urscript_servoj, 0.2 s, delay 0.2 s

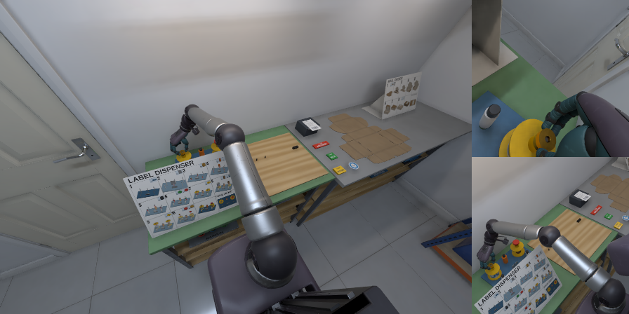R joints 1 71 24 35 15 77 -94, 696 175 121, -1 0 -100, -12 99 0, 22, tips 15 27 124, 23 65 125, 6 64 125, -10 43 56, -22 41 51. Torso joints 699. Base. Camera 17 125 763, 62 -25 -75, -37 -93 0
servoj([0.0252, 1.2366, 0.4154, 0.6086, 0.2607, 1.3388, -1.6339])
rq_move(195)
set_thumb([0.015, 0.027, 0.124])
set_index([0.023, 0.065, 0.125])
set_middle([0.006, 0.064, 0.125])
set_ring([-0.010, 0.043, 0.056])
set_little([-0.022, 0.041, 0.051])
set_torso([0.699])
set_base([0.000, 0.000, 0.0000])

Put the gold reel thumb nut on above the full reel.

servoj([-0.0060, 0.9178, 0.2448, 1.2077, 0.4024, 0.5694, -1.0189])
rq_move(235)
set_thumb([0.016, 0.047, 0.118])
set_index([0.022, 0.057, 0.123])
set_middle([0.006, 0.057, 0.122])
set_little([-0.021, 0.041, 0.052])
set_base([0.000, 0.000, 0.0004])
